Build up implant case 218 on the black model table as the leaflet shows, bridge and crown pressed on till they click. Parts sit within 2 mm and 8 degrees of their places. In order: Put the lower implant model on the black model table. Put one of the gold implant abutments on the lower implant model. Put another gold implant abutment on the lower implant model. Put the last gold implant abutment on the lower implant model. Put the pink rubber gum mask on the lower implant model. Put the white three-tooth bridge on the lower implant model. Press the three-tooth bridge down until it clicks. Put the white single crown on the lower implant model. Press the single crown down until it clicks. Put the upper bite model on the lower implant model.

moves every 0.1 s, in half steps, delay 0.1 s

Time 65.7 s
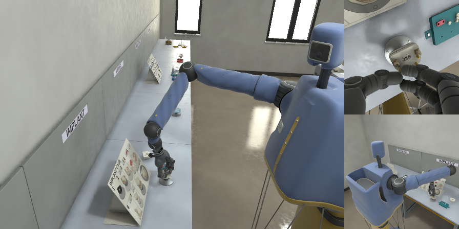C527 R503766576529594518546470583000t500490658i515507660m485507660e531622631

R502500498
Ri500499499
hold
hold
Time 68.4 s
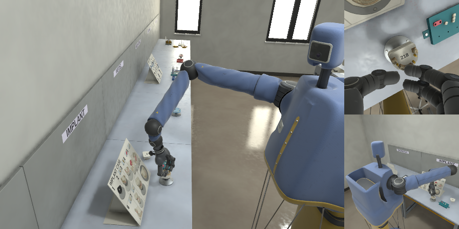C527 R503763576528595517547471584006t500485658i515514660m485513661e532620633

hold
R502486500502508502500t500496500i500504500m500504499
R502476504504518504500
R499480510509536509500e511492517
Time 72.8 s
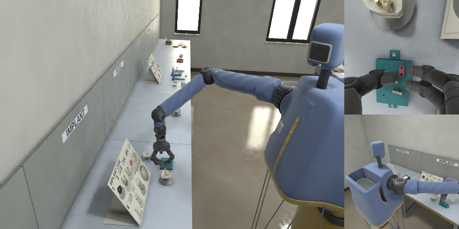C527 R495778616509600499401509506014t500481658i515518660m485517660e566639670

R504520498498498498500
R504524498
R500516500500500500500
R502506498
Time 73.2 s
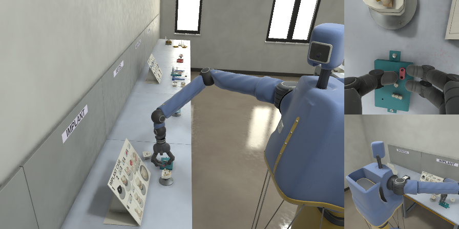C527 R496782616511599499401511505014t500481658i515518660m485517660e565641669

R502500498
hold
hold
Rt500505500i500495500m500496500
Rm500495500
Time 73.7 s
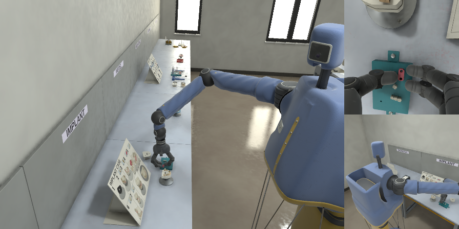C527 R495783616510599499401510505014t500481658i515518660m485517660e565642669

Rt500505500i500495500
Rt500504500i500495500m500495500
Rt500503500i500495500m500495500
Rt500499499i500499499m500499500
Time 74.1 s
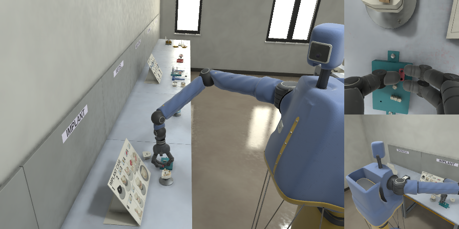C527 R495783616510599499401510505004t500486659i515513661m485513660e565642669

Rt500501498i500498498m500499498
hold
Rt500503499i500497499m500498499
hold
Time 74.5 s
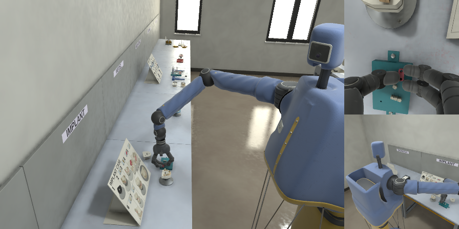C527 R495783616510599499401510505004t500485658i515512660m485512660e565642669

hold
R502492498
R502486498
R502482498
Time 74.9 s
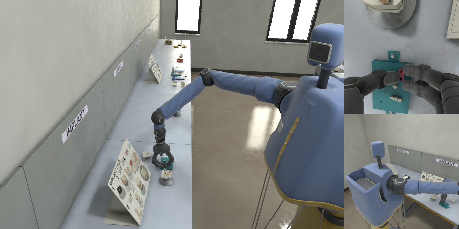C527 R495783616510599499401510505004t500485659i515512661m485512660e565642669

R502482498
hold
R502492498
hold
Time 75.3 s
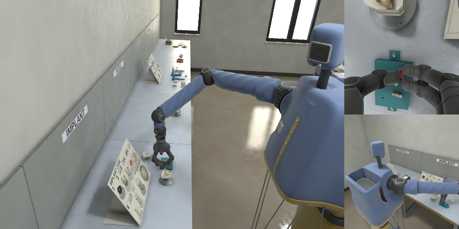C527 R495780616510599499401510505004t500485659i515512661m485512660e565641670

hold
R502478498
R502458498
R502438496500492500500e509470509
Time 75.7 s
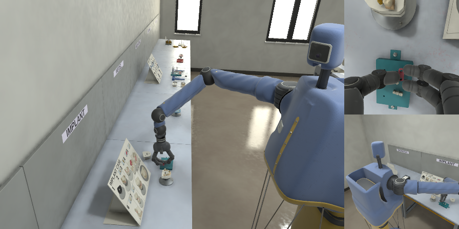C527 R496778616510599499401510505004t500485659i515512661m485512660e566640670

R503434492498482500500e505466506
R503442492496472502500e505468506
R505460490496466502500
R505470490496462502500
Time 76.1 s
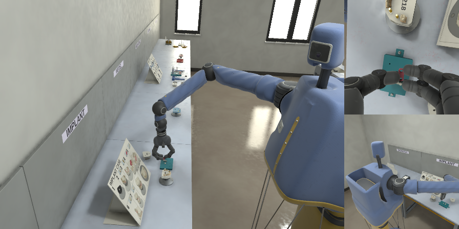C527 R496766615509600498401509490004t500485659i515512661m485512660e568634672

R505480488496460500500
R505484488496460502500
R503488488498462502500
R505490488498462502500
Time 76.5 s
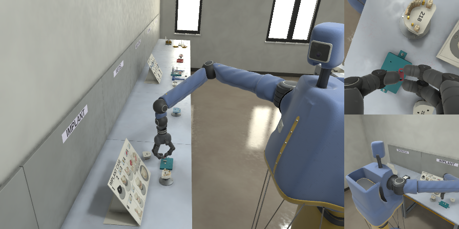C527 R496762613508600498407507463004t500485659i515512661m485512660e568631673

R505492486496460502500e494494498
R505494488496460502500e494494498
R503494488496462502500e494496498
R503494488498462502500e494496498
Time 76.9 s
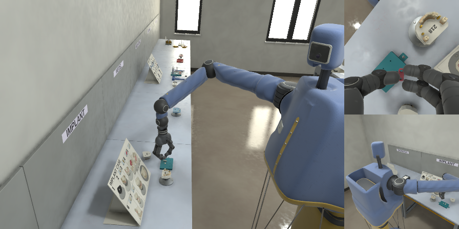C527 R497761611508600498422505438004t500485659i515512661m485512660e568629672

R505498488498462502500e494498498
R505496490498460502500e496498500
R505494490496460504500e500492502
R507500489496462502500
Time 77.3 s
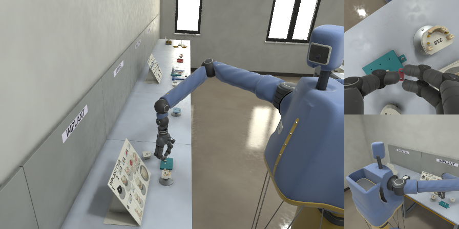C527 R497761609507600498442502418004t500485659i515512661m485512660e567627672

R503496488498462502500
R503498488498460502500
R503496488498460504500
R505496488498462504500
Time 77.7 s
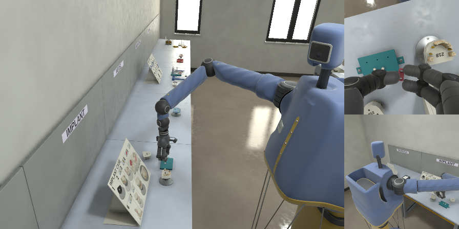C527 R498761607506600497468500405004t500485659i515512661m485512660e566626671

R507496489498462504500e500494500
R507496489498460502500e496490500
R505498488498460502500e494494496
R503496488498462502500
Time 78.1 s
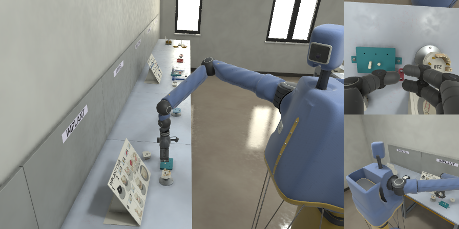C527 R499762606505600497492498400004t500485659i515512661m485512660e566625671

R505500488498462502500
R503494488498462502500
R505496488498460502500
R505496488498460504500
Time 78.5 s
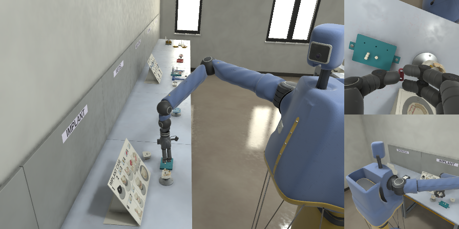C527 R499761604504600497523496403004t500485659i515512661m485512660e566624670

R505498488498460504500e496496496
R505498488498462502500e494494496
R505496488498462502500e494492496
R503496488498460504500
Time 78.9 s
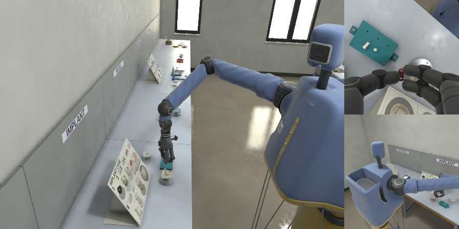C527 R500761601504600496550495414004t500485659i515512661m485512660e565622670

R505496488500460504500
R505498490500462504500
R505496490500462502500
R505498490500460502500
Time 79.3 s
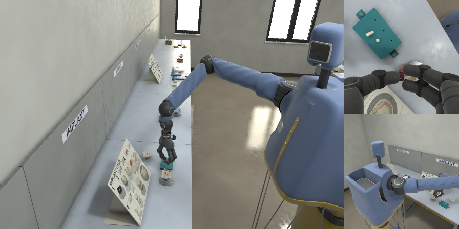C527 R500761600502600496573496431004t500485659i515512661m485512660e564621669

R505496488498460504500
R505496488498462504500
R505496488500462502500e504520504
R503498488500460502500
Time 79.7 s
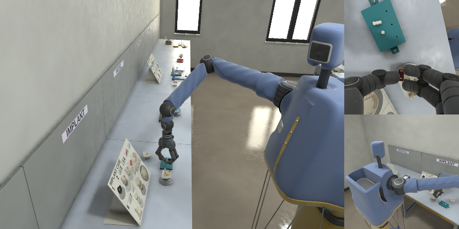C527 R501761598501600496589497455004t500485659i515512661m485512660e564620669

R505500488500460502500
R503496488500462504500
R505496488500462504500
R505496488500462504500
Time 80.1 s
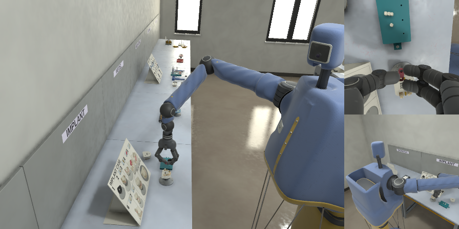C527 R501761596500600496598499482004t500485659i515512661m485512660e564622669

R505496488500460504500
R505496488500460502500e494492496
R505496488500462502500e493488493
R503496488500462504500
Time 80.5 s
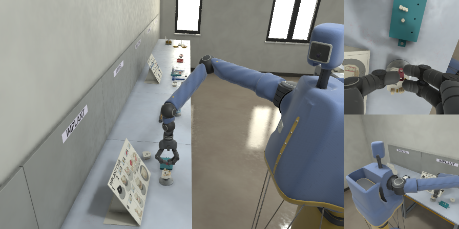C527 R502761594500600496599501510004t500485659i515512661m485512660e563621668

R505498488500460504500
R505498488500460502500e505520506
R505498488500462502500e505526506
R505498488500462504500e506518504
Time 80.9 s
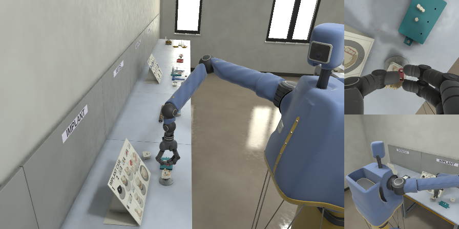C527 R502761592499600495593503538004t500485659i515512661m485512660e563620668

R503496488502460504500e498502500
R505498488502460504500e498502498
R503492488500462504500e496494496
R507500489500462502500e496500496
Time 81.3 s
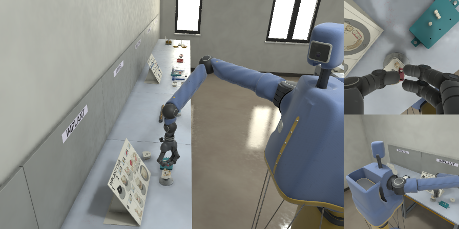C527 R503761590497600495578505562004t500485659i515512661m485512660e563621668

R503494490500462504500e496494496
R505502490502466502500t500504498i500498499m500499500
R505502490502472502500
R505508492500480502500
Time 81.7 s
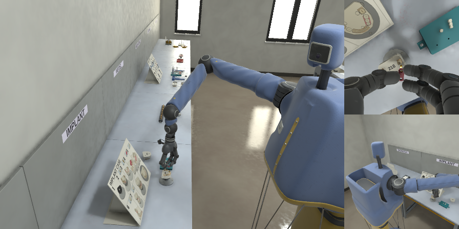C527 R503762588497600495559506580004t500486659i515512661m485512660e562620667

R504512496500488502500
R502508498
hold
hold
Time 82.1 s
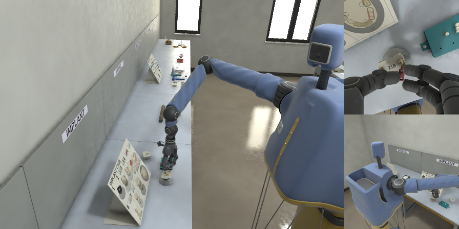C527 R503764587496600495553506585004t500486659i515512661m485512661e561621666

hold
R502504496500500498500
R502512496
R502516496502500498500
R502512498502500498500
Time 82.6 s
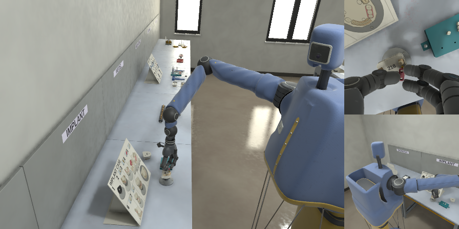C527 R504766587497600495553506585004t500486659i515512661m485512661e560622666

R502506496
hold
hold
R502496498
hold
